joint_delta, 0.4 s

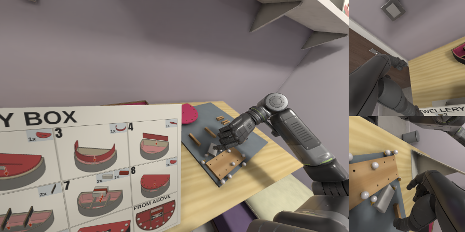R joints 134 112 -92 108 137 -99 -115, 333 -439 74, 52 23 -82, -41 91 0, 46, tips 15 5 124, 15 88 126, 6 43 74, -10 40 66, -22 39 60. L joints 151 17 -67 69 86 -115 51, 510 84 405, 0 0 -100, -100 0 0, 96, tips 15 12 123, 23 -106 124, 6 -106 125, -10 -40 66, -21 -39 60. Torso joints 95. Base. Head -38 22. Camera 230 -60 388, 57 -57 -59, -59 -78 20

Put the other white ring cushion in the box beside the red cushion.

R490512477508490518470499t500500500i500500500r500500500l500500500 Lt500500500i499500500m500500500r500500500l500500500 B500500500
